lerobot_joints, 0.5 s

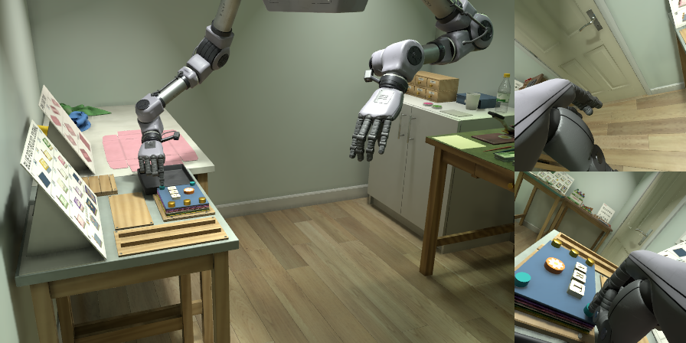R joints -16 32 75 105 -52 -98, 306 -342 48, 18 30 -94, 63 70 35, 0, tips 22 44 81, 20 48 125, 5 44 75, -11 40 66, -27 37 60. L joints -55 26 143 -1 -51 26, 217 313 265, 0 0 -100, -100 0 0, 96, tips 15 12 123, 26 -105 124, 5 -106 125, -16 -106 122, -40 -102 103. Torso joints 784. Base. Camera 1218 812 595, -72 -60 -33, -64 77 0
{"right_j1.pos": -15.5, "right_j2.pos": 32.2, "right_j3.pos": 75.0, "right_j4.pos": 104.5, "right_j5.pos": -51.7, "right_j6.pos": -97.8, "right_grip.pos": 0, "right_thumb_x.pos": 21.5, "right_thumb_y.pos": 44.5, "right_thumb_z.pos": 80.5, "right_index_x.pos": 20.5, "right_index_y.pos": 48.1, "right_index_z.pos": 124.9, "right_middle_x.pos": 5.0, "right_middle_y.pos": 43.8, "right_middle_z.pos": 74.5, "right_ring_x.pos": -11.3, "right_ring_y.pos": 40.2, "right_ring_z.pos": 65.9, "right_little_x.pos": -27.0, "right_little_y.pos": 37.2, "right_little_z.pos": 60.0, "left_j1.pos": -55.5, "left_j2.pos": 25.5, "left_j3.pos": 143.1, "left_j4.pos": -1.4, "left_j5.pos": -50.9, "left_j6.pos": 26.4, "left_grip.pos": 100, "left_thumb_x.pos": 15.0, "left_thumb_y.pos": 12.0, "left_thumb_z.pos": 123.1, "left_index_x.pos": 25.9, "left_index_y.pos": -105.4, "left_index_z.pos": 124.4, "left_middle_x.pos": 5.0, "left_middle_y.pos": -106.2, "left_middle_z.pos": 125.3, "left_ring_x.pos": -16.1, "left_ring_y.pos": -106.3, "left_ring_z.pos": 121.7, "left_little_x.pos": -39.7, "left_little_y.pos": -102.0, "left_little_z.pos": 103.2, "t1.pos": 783.8, "forward.pos": 0.0, "left.pos": 0.0, "turn_left.pos": 0.0}

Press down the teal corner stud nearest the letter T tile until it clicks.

{"right_j1.pos": -18.1, "right_j2.pos": 33.0, "right_j3.pos": 80.6, "right_j4.pos": 102.5, "right_j5.pos": -49.5, "right_j6.pos": -93.5, "right_grip.pos": 0, "right_thumb_x.pos": 22.4, "right_thumb_y.pos": 44.9, "right_thumb_z.pos": 81.1, "right_index_x.pos": 20.2, "right_index_y.pos": 46.1, "right_index_z.pos": 123.8, "right_middle_x.pos": 5.0, "right_middle_y.pos": 43.7, "right_middle_z.pos": 74.4, "right_ring_x.pos": -11.1, "right_ring_y.pos": 40.2, "right_ring_z.pos": 65.8, "right_little_x.pos": -26.9, "right_little_y.pos": 37.0, "right_little_z.pos": 60.2, "left_j1.pos": -55.6, "left_j2.pos": 25.7, "left_j3.pos": 143.2, "left_j4.pos": -1.5, "left_j5.pos": -50.9, "left_j6.pos": 26.6, "left_grip.pos": 100, "left_thumb_x.pos": 15.0, "left_thumb_y.pos": 11.9, "left_thumb_z.pos": 123.1, "left_index_x.pos": 25.9, "left_index_y.pos": -105.4, "left_index_z.pos": 124.4, "left_middle_x.pos": 5.0, "left_middle_y.pos": -106.2, "left_middle_z.pos": 125.3, "left_ring_x.pos": -16.1, "left_ring_y.pos": -106.3, "left_ring_z.pos": 121.7, "left_little_x.pos": -39.7, "left_little_y.pos": -102.0, "left_little_z.pos": 103.2, "t1.pos": 783.9, "forward.pos": 0.0, "left.pos": 0.1, "turn_left.pos": 0.0}
